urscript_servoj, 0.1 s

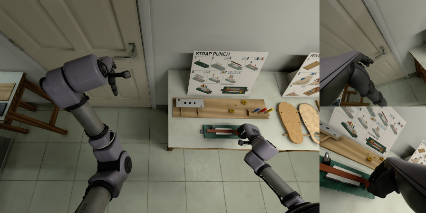R joints -39 37 98 -7 -32 66, 261 -503 72, 1 1 -100, 87 -50 0, 9, tips 15 34 124, 21 58 125, 5 58 125, -12 42 56, -28 39 52. L joints 32 -15 116 164 110 172, 545 86 439, 0 1 -100, -100 1 0, 96, tips 15 12 123, 26 -105 124, 5 -106 125, -16 -106 122, -40 -102 103. Torso joints 671. Base. Camera 214 -13 918, 35 -9 -93, -24 -97 0
servoj([-0.6885, 0.6421, 1.7102, -0.1276, -0.5533, 1.1587]) # right
rq_move(232) # right
set_thumb([0.015, 0.034, 0.124]) # right
set_index([0.021, 0.058, 0.125]) # right
set_middle([0.005, 0.058, 0.125]) # right
set_ring([-0.012, 0.042, 0.056]) # right
set_little([-0.028, 0.039, 0.052]) # right
servoj([0.5576, -0.2624, 2.0209, 2.8595, 1.9145, 3.0096]) # left
rq_move(0) # left
set_thumb([0.015, 0.012, 0.123]) # left
set_index([0.026, -0.105, 0.124]) # left
set_middle([0.005, -0.106, 0.125]) # left
set_ring([-0.016, -0.106, 0.122]) # left
set_little([-0.040, -0.102, 0.103]) # left
set_torso([0.671])
set_base([0.000, 0.000, 0.0000])

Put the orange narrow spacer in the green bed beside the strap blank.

servoj([-0.6734, 0.6241, 1.6884, -0.1288, -0.5431, 1.1403]) # right
rq_move(255) # right
set_thumb([0.016, 0.045, 0.121]) # right
set_index([0.021, 0.052, 0.123]) # right
set_middle([0.005, 0.053, 0.123]) # right
set_little([-0.027, 0.039, 0.052]) # right
set_base([0.000, 0.000, 0.0001])
